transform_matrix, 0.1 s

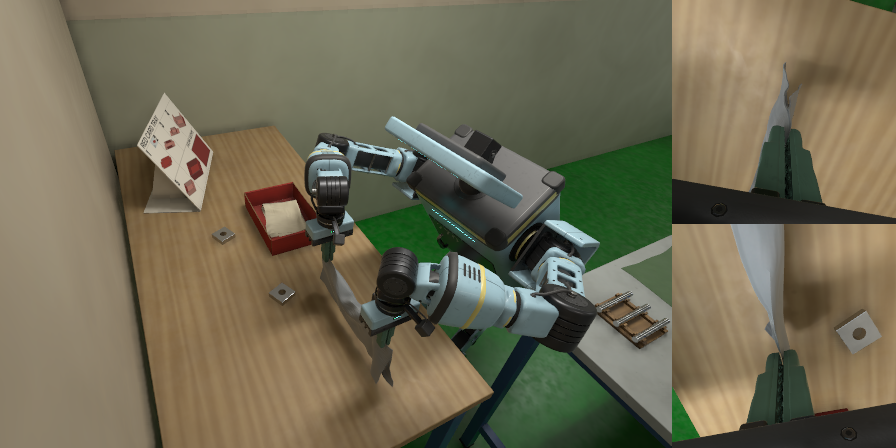R 555 -87 961, -1 -1 -100, 99 -11 -1, 2. L 590 191 961, -1 1 -100, 99 -11 -1, 2. Base. Camera 993 531 1688, -46 -62 -63, -83 55 6
right matrix: 0.109 0.994 -0.009 0.555 0.994 -0.109 -0.008 -0.087 -0.009 -0.008 -1.000 0.961; gripper: 0.002
left matrix: 0.112 0.994 -0.013 0.590 0.994 -0.112 0.006 0.191 0.004 -0.013 -1.000 0.961; gripper: 0.002
base: 0.000 0.000 0.000

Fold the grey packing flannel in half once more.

right matrix: 0.110 0.994 -0.005 0.574 0.994 -0.110 -0.010 -0.089 -0.010 -0.004 -1.000 0.961; gripper: 0.000
left matrix: 0.112 0.994 -0.009 0.608 0.994 -0.112 0.007 0.189 0.006 -0.009 -1.000 0.961; gripper: 0.000
